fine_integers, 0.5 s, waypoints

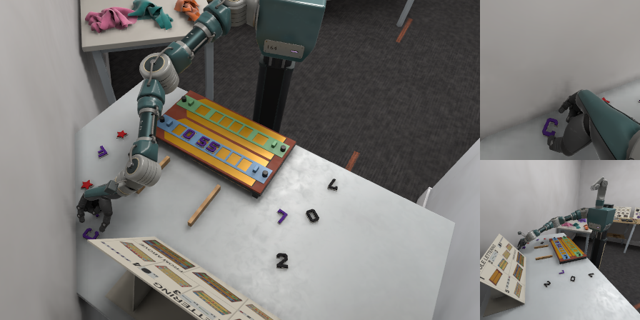R 767 -400 2, 61 -12 -79, -19 -98 1, 32, tips 15 14 124, 15 79 125, 6 43 74, -10 40 66, -21 39 59. Base. Camera 1121 36 886, -60 -8 -79, -21 98 6
76720,-39979,183,28929,-2742,10028,3208,1503,1430,12427,1479,7943,12547,644,4334,7403,-986,4022,6584,-2108,3945,5899,0,0,0

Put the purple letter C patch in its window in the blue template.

78181,-40113,-1638,28931,-2741,10026,3250,1511,1483,12427,1482,7971,12548,646,4357,7324,-990,4021,6584,-2088,3966,5857,13,12,0
